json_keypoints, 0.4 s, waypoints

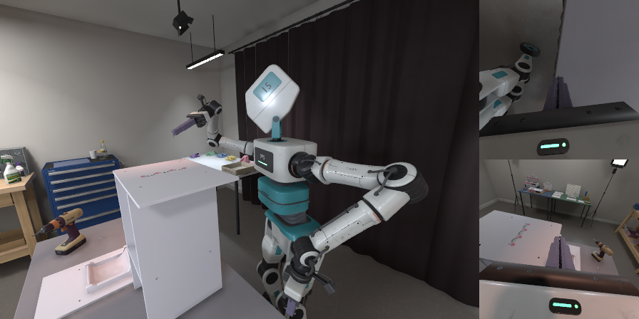R 539 -101 636, 82 39 -42, 43 -90 0, 2. L 249 415 74, 4 -20 -98, 80 60 -9, 2. Base. Camera 562 869 703, -31 -92 -22, -94 33 -3
{"right": {"points": [440.4, -147.6, 686.3, 534.0, -90.8, 635.8, 543.6, -111.0, 635.9]}, "left": {"points": [243.5, 438.7, 191.4, 257.6, 421.4, 72.9, 239.7, 408.0, 74.9]}, "base": [0.0, 0.0, 0.000]}

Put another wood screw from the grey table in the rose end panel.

{"right": {"points": [434.8, -115.6, 627.6, 532.8, -67.7, 576.6, 539.9, -86.4, 576.6]}, "left": {"points": [244.7, 437.8, 191.8, 257.5, 419.7, 73.4, 241.5, 407.9, 75.2]}, "base": [0.1, 0.1, 0.000]}
